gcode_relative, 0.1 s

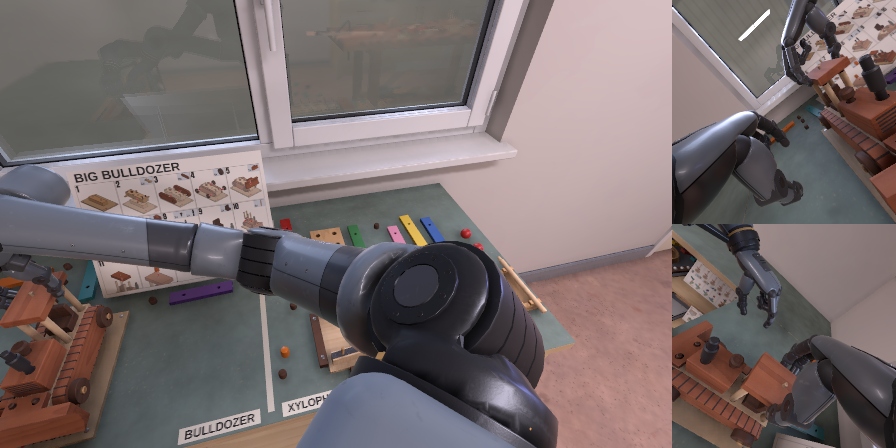R 719 -63 177, 4 -4 -100, 70 71 0, 54, tips 16 12 124, 27 83 125, 6 83 124, -13 42 57. L 742 122 126, 24 -24 -94, -68 65 -34, 35, tips 17 -11 123, 27 -81 125, 6 -44 75, -13 -41 67. Base. Head -58 42. Camera 95 -71 637, 39 -63 -67, -85 -53 0

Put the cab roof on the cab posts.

T1 G91 G1 X0.2 Y-0.1 Z-2.7 A0.0 B0.0 C0.0 S39.3
T2 G91 G1 X0.0 Y0.0 Z0.0 A0.0 B0.0 C0.0 S35.1
